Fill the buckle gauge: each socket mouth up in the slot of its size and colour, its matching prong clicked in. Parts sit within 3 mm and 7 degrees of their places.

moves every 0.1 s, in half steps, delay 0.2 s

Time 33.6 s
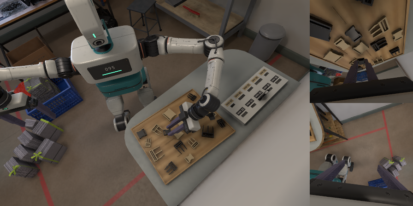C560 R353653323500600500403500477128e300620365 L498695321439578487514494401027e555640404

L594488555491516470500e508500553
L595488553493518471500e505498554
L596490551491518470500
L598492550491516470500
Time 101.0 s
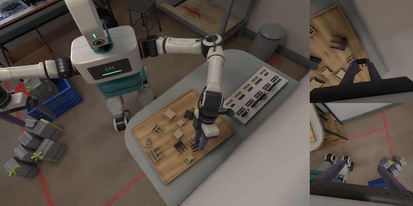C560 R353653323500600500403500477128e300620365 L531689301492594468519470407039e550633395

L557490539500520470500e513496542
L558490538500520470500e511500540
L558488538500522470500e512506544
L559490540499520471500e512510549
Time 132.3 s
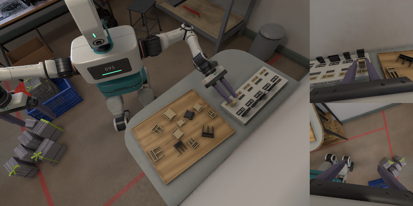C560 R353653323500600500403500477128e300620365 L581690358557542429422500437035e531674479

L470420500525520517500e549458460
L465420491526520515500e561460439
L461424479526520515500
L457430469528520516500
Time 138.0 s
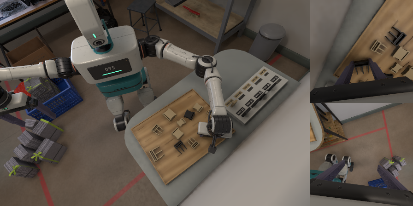C560 R353653323500600500403500477128e300620365 L545704315504598517402500520057e543647378

L500496500
hold
hold
L505490504496496500500
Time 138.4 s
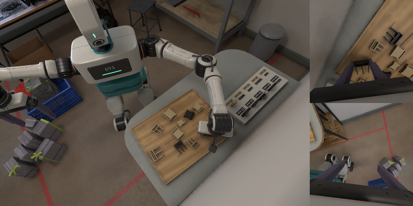C560 R353653323500600500403500477128e300620365 L545700315503598517402500520057e542646378

L510480507488494502500e521488528
L521474513481490503500
L532472522479488504500
L543472527474486504500
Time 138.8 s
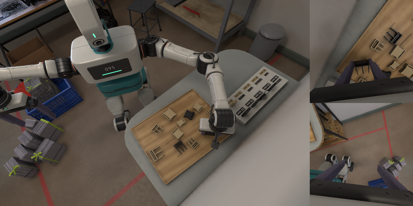C560 R353653323500600500403500477128e300620365 L546698316503599511401501517057e544645381

L550470530471484503500
L554472536469482502500
L556476537469482502500
L556478537470482500500
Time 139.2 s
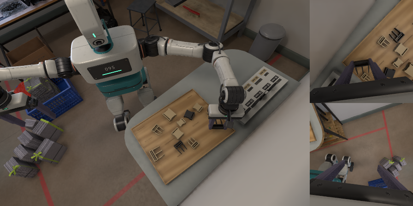C560 R353653323500600500403500477128e300620365 L556691322500600491400501505057e553645398

L556480537470482498500
L557480535468484498500
L557480535469484496500
L556482537469482496500
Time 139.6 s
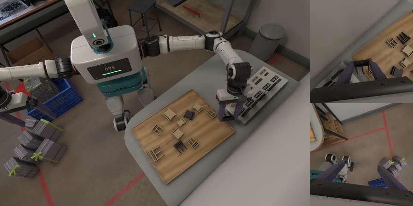C560 R353653323500600500403500477128e300620365 L567687329503596471400501493057e558647420

L558482538470482494500
L558484538468482493500
L558484538469482491500e478512584
Re500502500 L556484537469484491500e472516577
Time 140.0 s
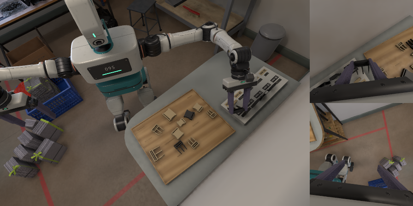C560 R353653323500600500403500477128e300620365 L581683338513584447402501478057e557649440

L557486535470484489500
L559486536471482488500
L558488538472482488500
L558488538472482488500
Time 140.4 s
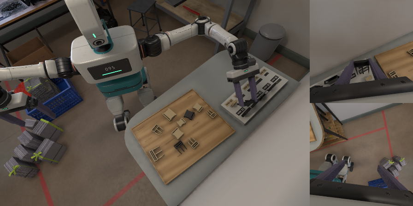C560 R353653323500600500403500477128e300620365 L594679346526568432406501465057e551652458

L558490538471482486500e466520549
L558490538472482484500
L560490538472482484500
L560492538472482484500
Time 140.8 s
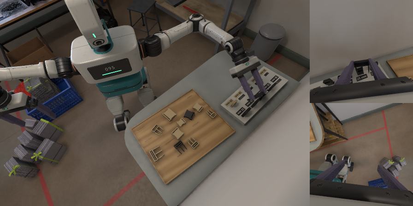C560 R353653323500600500403500477128e300620365 L607677354542549424412501452057e544655470

L558494538475482483500
L550498532478486484500
L539502525482488486500
L527506518487490490500
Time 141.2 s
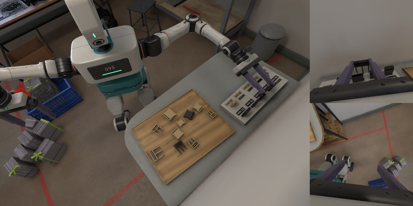C560 R353653323500600500403500477128e300620365 L619675362557528423419501441057e539659476

L517510511492494492500
hold
L502502501500498500500
L500500500
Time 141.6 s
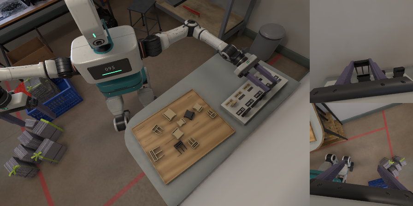C560 R353653323500600500403500477128e300620365 L625677365563517424423501437057e537668476

hold
hold
L499504502
L499510502
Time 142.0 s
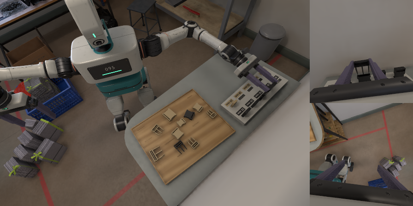C560 R353653323500600500403500477128e300620365 L625677365563517425423501436057e536669476

L499512502
L500510500
L500508500
L500508500
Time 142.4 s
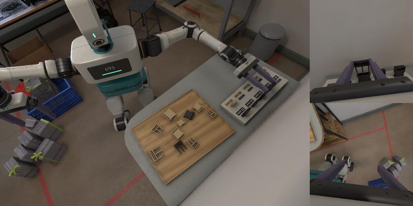C560 R353653323500600500403500477128e300620365 L624679366563517424423501436057e536670476

L500510500
L500510500
hold
hold
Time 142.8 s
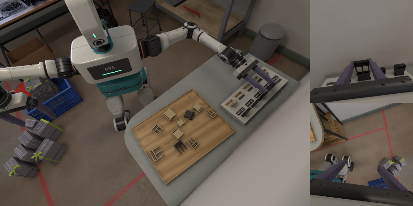C560 R353653323500600500403500477128e300620365 L624681365563517424423501436057e536671476

hold
L500508500
L500518500
L500522500
L500522500
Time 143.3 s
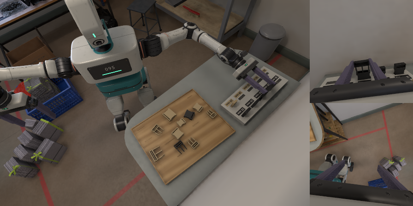C560 R353653323500600500403500477128e300620365 L624683365563518424423501436057e536672476

L500522500
L500522500
L500520500
L500514500
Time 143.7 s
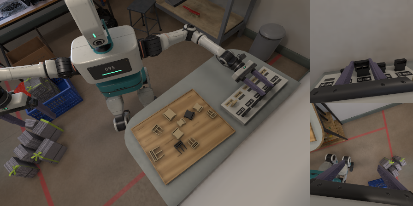C560 R353653323500600500403500477128e300620365 L625687365563517424423501436057e535675475

L500510500
L499510502
hold
hold
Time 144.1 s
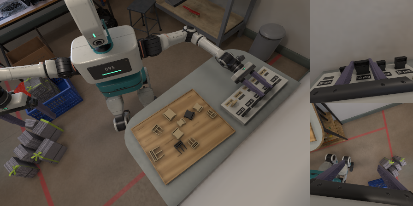C560 R353653323500600500403500477128e300620365 L624689365563517424423501436057e534677475

L500500500
L500492500
L500490500
hold
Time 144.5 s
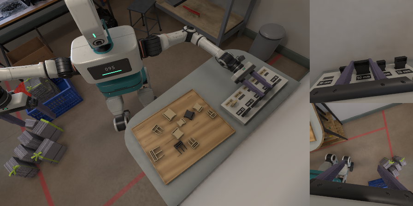C560 R353653323500600500403500477128e300620365 L625690365563517424423501436057e534677475

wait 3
L499502502
L499506502500500500514
L499506502500500500508
hold
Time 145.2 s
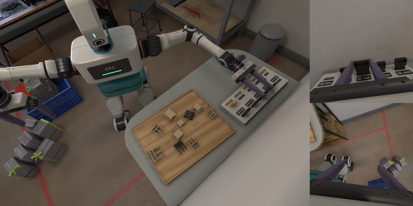C560 R353653323500600500403500477128e300620365 L625688365563517424423501436057e535676475

hold
hold
L500500500
hold
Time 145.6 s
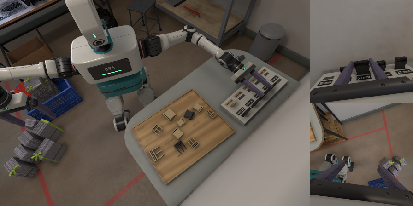C560 R353653323500600500403500477128e300620365 L625689365563517424423501436065e534676475

hold
hold
L496490505
L490478509502500501500
L478472506507500505500
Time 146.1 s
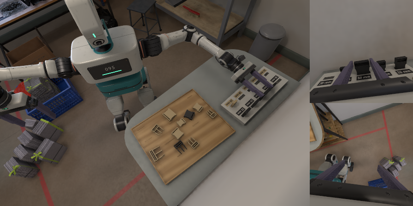C560 R353653323500600500403500477128e300620365 L625689365563517424423501436065e535676475

L464472498511500511488
L445482486517500516500
L431492473524500521500
L423498467527500524500
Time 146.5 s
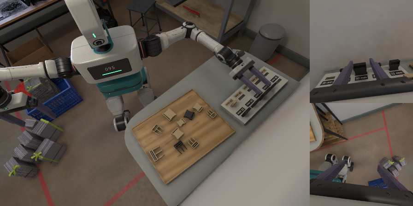C560 R353653323500600500403500477128e300620365 L618683366562525426423501436065e534672478

L420504464528500525500
L420506464530500526500
L422506463530498528500
L422506465528498527500
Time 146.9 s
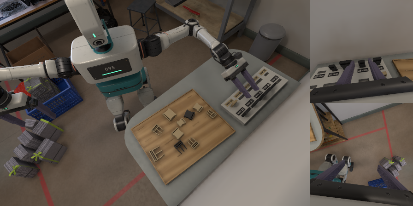C560 R353653323500600500403500477128e300620365 L601683359556550434423500436053e539665475

L422506465528500525500
L422508465528500525500
L422508463528500525500
L422510463530500526500
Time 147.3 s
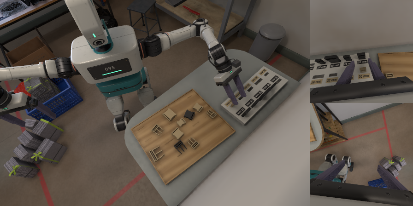C560 R353653323500600500403500477128e300620365 L584684352544573447424500435053e549657461

L422508465530500526500
L422508465528498525500
L422508465528498525500
L422510463528500525500e503466401
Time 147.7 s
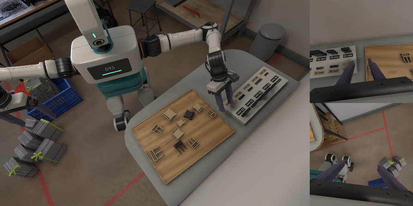C560 R353653323500600500403500477128e300620365 L567686344529589466424500435053e557650440

L422510463528500527500
L424508464527498524500
L422512465527498524500
L422514465528500525500
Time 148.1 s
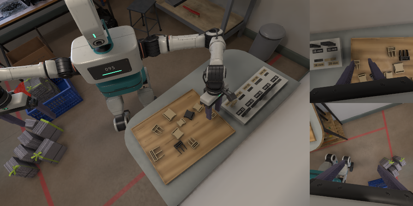C560 R353653323500600500403500477128e300620365 L552688337513598484425499434053e558643418

L422512463528500527500
L422514463526500526500
L422516463527498524500
L424516464527498524500
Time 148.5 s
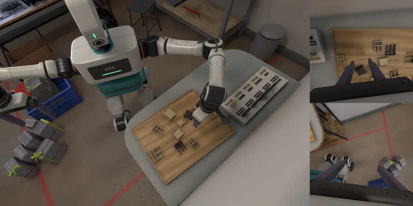C560 R353653323500600500403500477128e300620365 L534690329494600506425500433053e552640397

L426518464527500524500e444502416
L436518471524500521500e445498429
L449518476517500516500e454504446
L468518484512500512500
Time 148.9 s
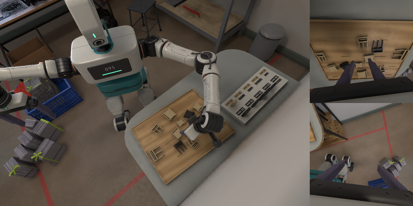C560 R353653323500600500403500477128e300620365 L516694321474592529426500433053e541641378

L481516490508498508500
L491508496503498503500
L498502499501500503500
hold
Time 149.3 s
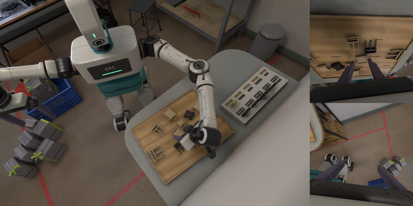C560 R353653323500600500403500477128e300620365 L509698318467587536426500433053e533642368

hold
L500510500
L501520498
L501526498
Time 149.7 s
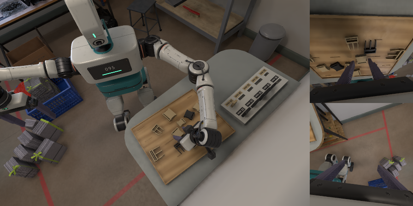C560 R353653323500600500403500477128e300620365 L509698318466587537426500433053e533643368

L500524500
L500516500
L500510500
hold
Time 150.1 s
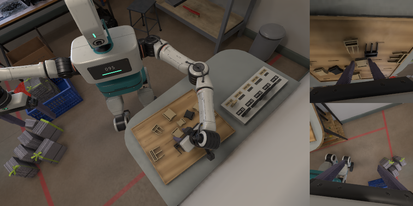C560 R353653323500600500403500477128e300620365 L509703317466587537426500433053e533645368

hold
L500500500500500500460
L500500500500500500460
L500500500500500500460
hold
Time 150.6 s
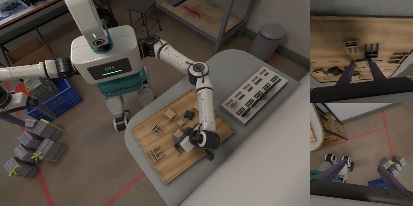C560 R353653323500600500403500477128e300620365 L509704317466587537426500433053e533646368

L500500500500500500490
L500500500500500500490
L500498500500500500490
L500492500
L500484500
L500478500
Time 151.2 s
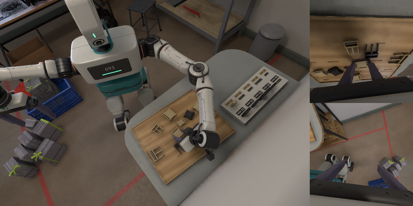C560 R353653323500600500403500477128e300620365 L509704317466587537426500433045e533646368

L500480500
L500488500
hold
hold
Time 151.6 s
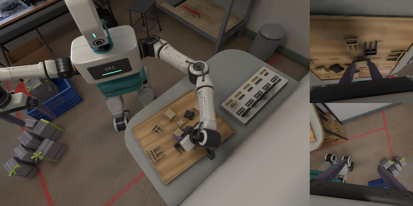C560 R353653323500600500403500477128e300620365 L509700317466587537426500433045e533644368

hold
L500492511495500496500
L501484524491500492500
L515478537484500487500
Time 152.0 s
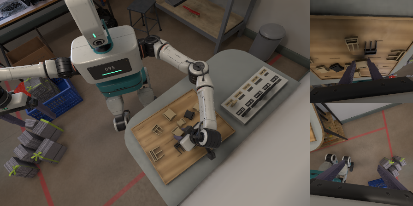C560 R353653323500600500403500477128e300620365 L509699318467587537426500433045e533644368

L531476546481500483500
L547476553478502480500
L561478556475502476500
L567480557475502476500
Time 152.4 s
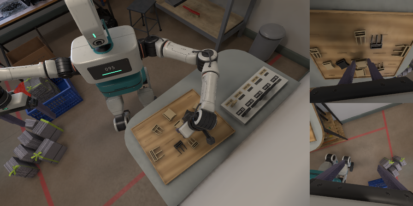C560 R353653323500600500403500477128e300620365 L514695326477594524426500433045e543640380

L570482556475502476500
L573484553473502476500
L575486549473500476500
L575488549473500476500
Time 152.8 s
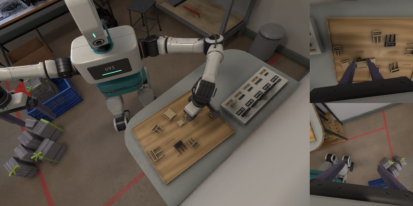C560 R353653323500600500403500477128e300620365 L529691338495600504425499434045e554639402

L576488547473502476500
L578490546473502476500
L578492546474500474500
L579492544474500474500
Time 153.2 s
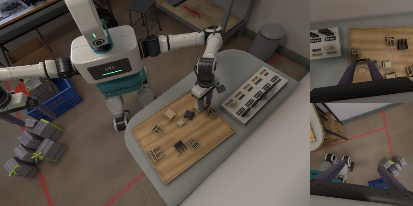C560 R353653323500600500403500477128e300620365 L545688349513598482424499435045e558644426

L580494542473502476500e471550605
L582496541473502476500e462556599
L581498539473500476500e453558600
L581500539472500475500e442554591
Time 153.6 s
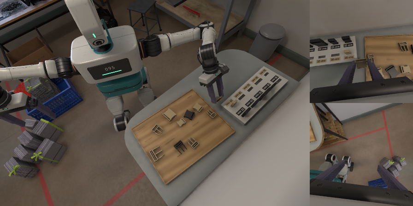C560 R353653323500600500403500477128e300620365 L563686358530588463423499436045e554654449

L583500535472500475500e436554584
L584504531472502475500
L584508527473502476500
L573512518477500477500
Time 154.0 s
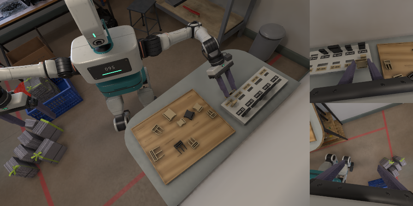C560 R353653323500600500403500477128e300620365 L581686366545571446423500436045e543666469

L558516507482500481500e465534522
L539516499486500487500
L525514493488500493500
L509508493
